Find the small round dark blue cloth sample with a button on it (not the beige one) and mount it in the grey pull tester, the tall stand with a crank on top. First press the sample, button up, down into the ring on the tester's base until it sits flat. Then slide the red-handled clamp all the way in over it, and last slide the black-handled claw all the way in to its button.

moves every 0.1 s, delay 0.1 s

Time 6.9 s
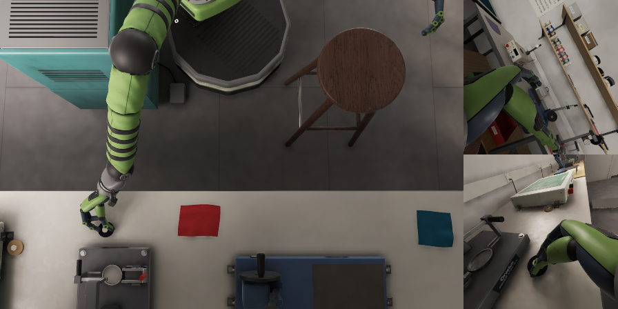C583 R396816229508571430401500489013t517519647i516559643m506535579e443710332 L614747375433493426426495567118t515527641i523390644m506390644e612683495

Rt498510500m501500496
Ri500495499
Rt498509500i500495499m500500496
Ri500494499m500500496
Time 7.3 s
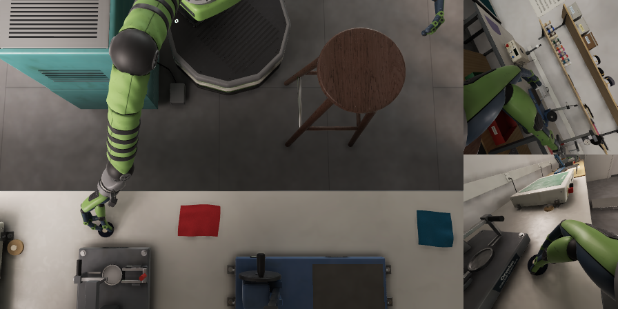C583 R397817229508571430401501489006t517523647i516554642m507535576e443710332 L614747375433493426426495567118t515527641i523390644m506390644e612683495

Rt498510500m500500496
hold
Rm500500496
R501503502
R501501502t498507500i500496499m500500496
R501499502t498506500i500497500m501500496
R501496501t498505500i500498500
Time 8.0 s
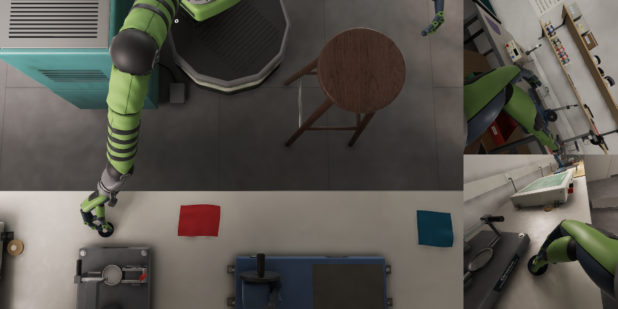C583 R397816229508571430401501489006t517524647i516554642m506536571e443710332 L614747375433493426426495567118t515527641i523390644m506390644e612683495

R501493501t498504500
R500485501t498503500i500499499m500500498
R500475500i500498499m500499500
R503463493t498502499m500499501
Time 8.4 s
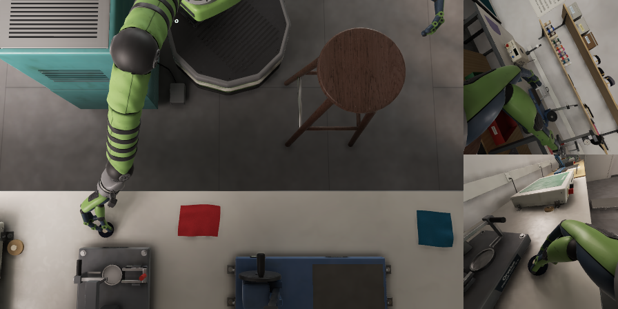C583 R397814229508572431401501489005t517525647i515554643m507536570e444709333 L614747375433493426426495567118t515527641i523390644m506390644e612683495

R508458483t499502500m500499502
R514462471
R519472461500499500500t499503500m500499502e526511490
R520482459e514517489
